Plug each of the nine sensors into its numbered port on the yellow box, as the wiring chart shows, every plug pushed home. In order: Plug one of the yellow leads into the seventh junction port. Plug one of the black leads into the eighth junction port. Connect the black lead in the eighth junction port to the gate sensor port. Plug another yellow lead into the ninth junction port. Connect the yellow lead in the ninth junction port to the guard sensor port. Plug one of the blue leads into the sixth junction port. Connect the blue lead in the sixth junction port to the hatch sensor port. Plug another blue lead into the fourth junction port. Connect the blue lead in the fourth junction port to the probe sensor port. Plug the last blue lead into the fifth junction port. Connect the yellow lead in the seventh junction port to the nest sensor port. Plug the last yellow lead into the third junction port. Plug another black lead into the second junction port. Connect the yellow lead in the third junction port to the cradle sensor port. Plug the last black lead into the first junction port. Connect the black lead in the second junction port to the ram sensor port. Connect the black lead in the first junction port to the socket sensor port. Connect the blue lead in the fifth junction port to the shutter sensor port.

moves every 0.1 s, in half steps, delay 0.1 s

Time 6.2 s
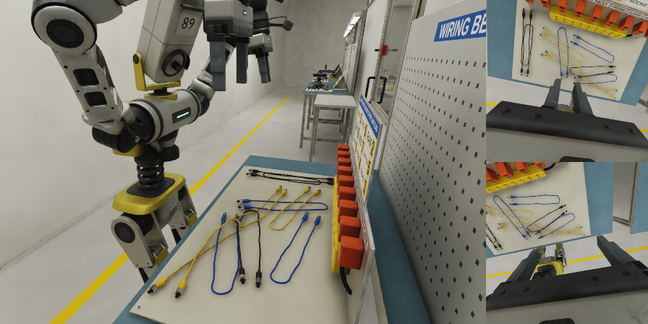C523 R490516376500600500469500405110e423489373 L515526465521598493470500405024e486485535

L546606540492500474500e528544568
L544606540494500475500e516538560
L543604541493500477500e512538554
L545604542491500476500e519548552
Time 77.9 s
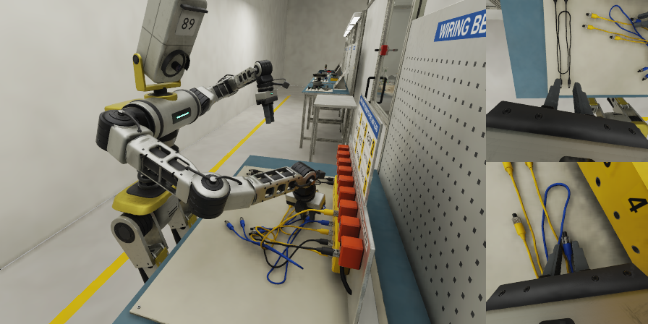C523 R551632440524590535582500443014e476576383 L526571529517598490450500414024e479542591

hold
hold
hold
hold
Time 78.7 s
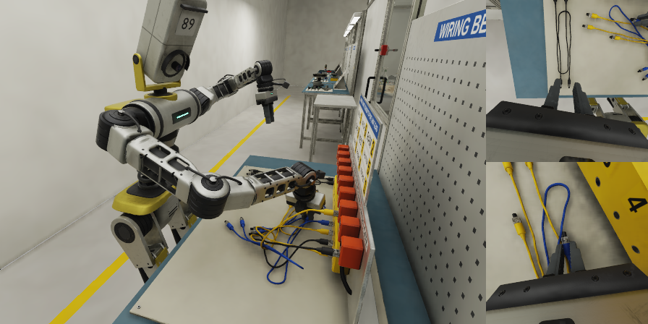C523 R551632440524590535582500443013e476576383 L526571529517598490450500414024e479542591

hold
hold
hold
hold
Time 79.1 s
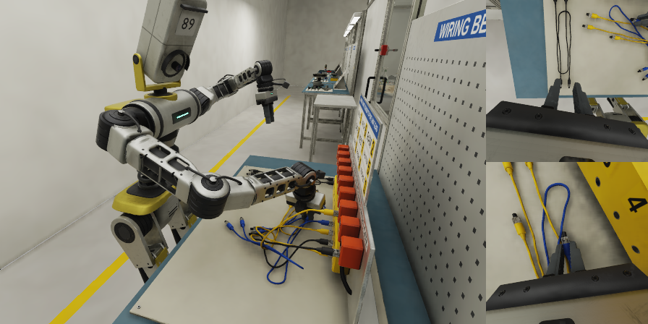C523 R551632440524590535582500443013e476576383 L526571529517598490450500414024e479542591

hold
hold
hold
hold
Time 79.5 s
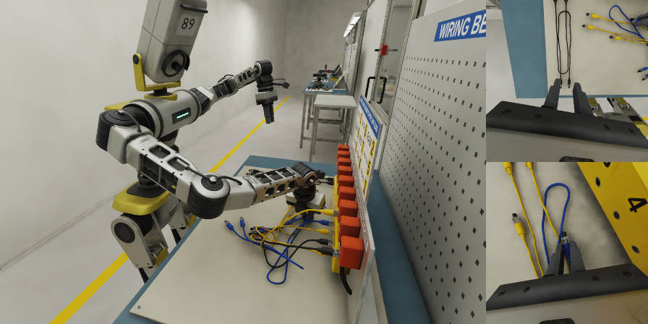C523 R551632440524590535582500443013e476576383 L526571529517598490450500414024e479542591

hold
hold
hold
hold
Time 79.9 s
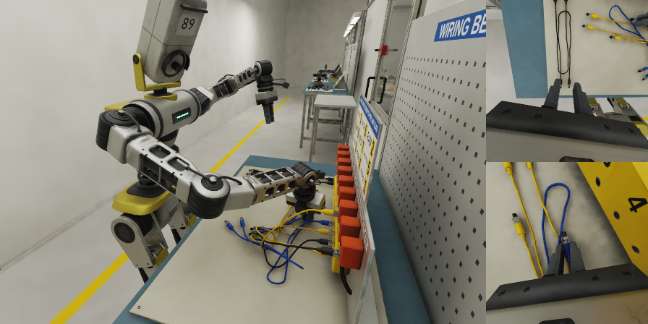C523 R551632440524590535582500443013e476576383 L526571529517598490450500414024e479542591

hold
hold
hold
hold
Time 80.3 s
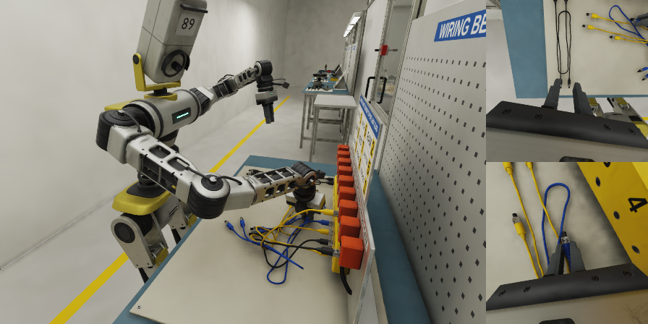C523 R551632440524590535582500443013e476576383 L526571529517598490450500414024e479542591

hold
hold
hold
hold
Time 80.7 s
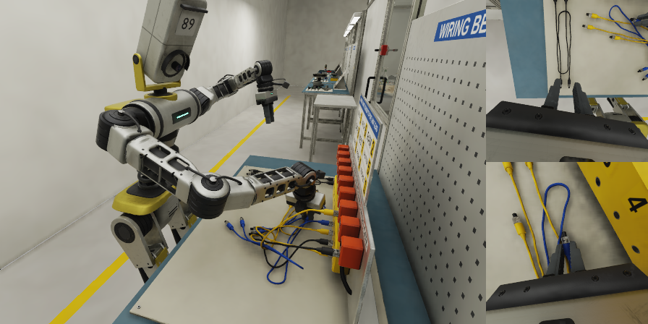C523 R551632440524590535582500443013e476576383 L526571529517598490450500414024e479542591

hold
hold
hold
hold
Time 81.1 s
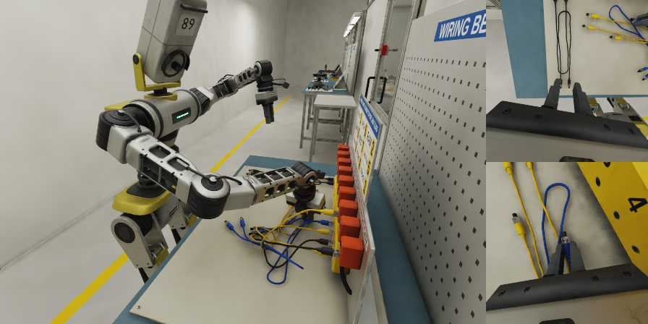C523 R551632440524590535582500443013e476576383 L526571529517598490450500414024e479542591

hold
hold
hold
R501476498
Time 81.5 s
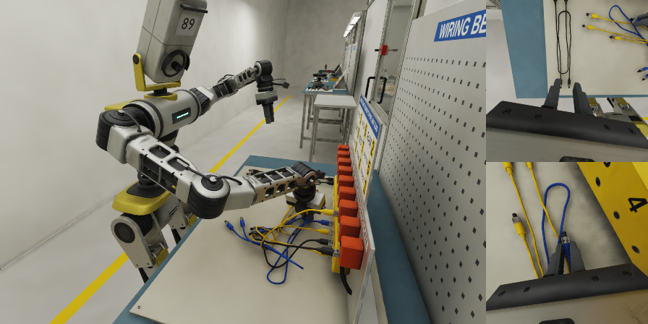C523 R551632440524590535582500443013e476576383 L526571529517598490450500414024e479542591

R499446496
R496414486500502500500
R491400476500506500500e500450468
R491394463500512500500
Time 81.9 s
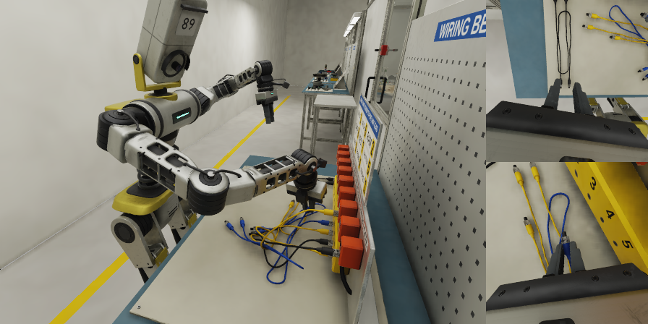C523 R550616437525590534581500441013e476569378 L526571529517598490450500414024e479542591

R488396452499520502500
R483406436499534502500
R480418420500548500500
R476434406502558501500
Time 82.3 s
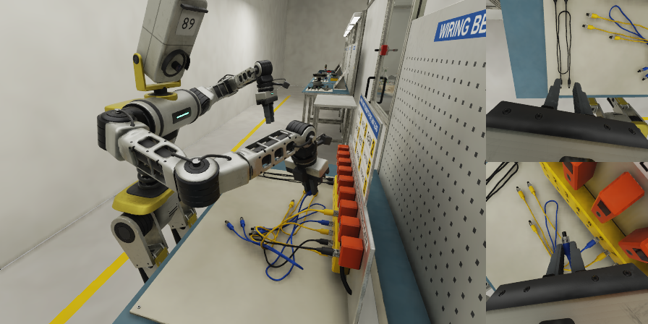C523 R547597426531591528568500427013e473562371 L526571529517598490450500414024e479542591

R473450396502564501500e447470443
R471472390500570500500
R468488384500574500500
R467496382500574500500
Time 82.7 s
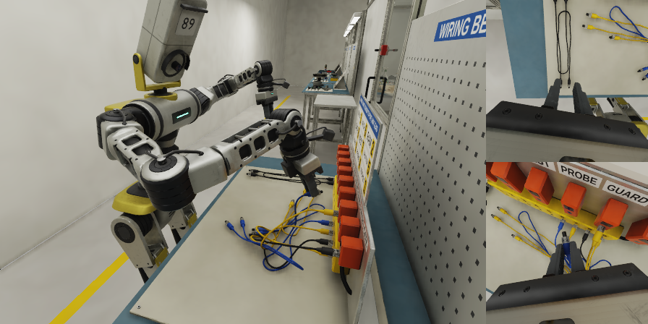C523 R541588403542590511525500403013e462556359 L526571529517598490450500414024e479542591

R466500384499572502500
R478508400499562502500
R496516423500546500500
R516526451500526500500
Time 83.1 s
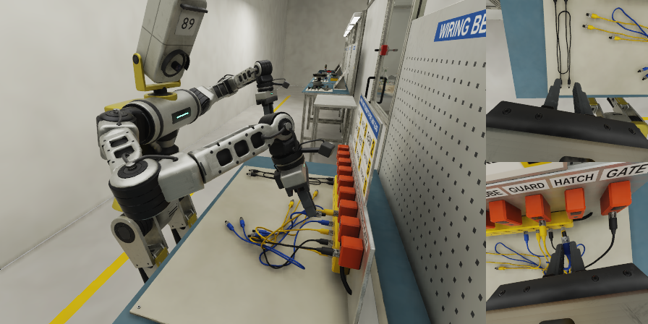C523 R536589379541590489473500404013e451556352 L526571529517598490450500414024e479542591

R527530475
R520522492
R507508498
hold
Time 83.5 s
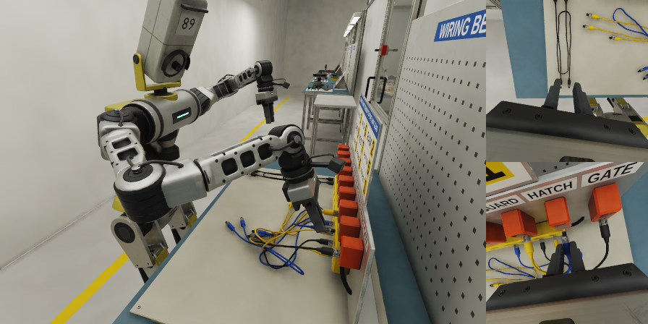C523 R540594375541590487469500405013e453557353 L526571529517598490450500414024e479542591

hold
hold
R507500498
R514498496
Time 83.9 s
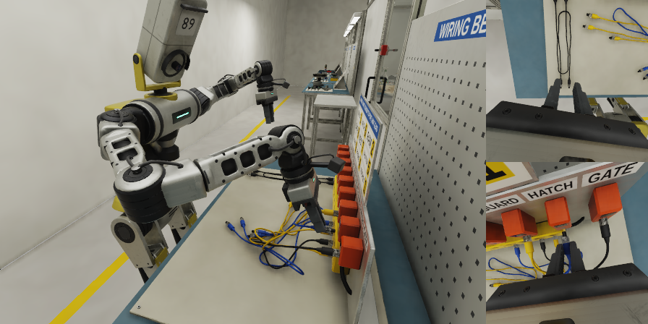C523 R540594375541590487469500405013e453558353 L526571529517598490450500414024e479542591

R518498495e513490506
R519500494
R519500494
R521500492
